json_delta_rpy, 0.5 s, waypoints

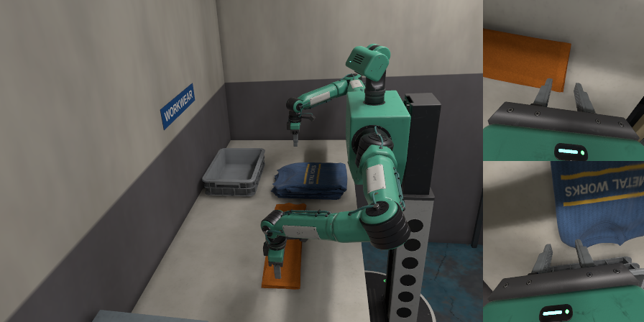R 390 -433 190, 0 0 -100, 0 100 0, 45. L 388 455 92, 0 -12 -99, -1 99 -12, 43. Base. Camera 229 1495 1016, 21 -88 -43, -98 -20 -9

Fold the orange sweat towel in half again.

{"right": {"position": {"x": 0.1, "y": -0.1, "z": -0.1}, "rotation": {"roll": 0.1, "pitch": 0.0, "yaw": 0.0}}, "left": {"position": {"x": 4.7, "y": -16.2, "z": -73.4}, "rotation": {"roll": 1.0, "pitch": 0.0, "yaw": 0.0}}}
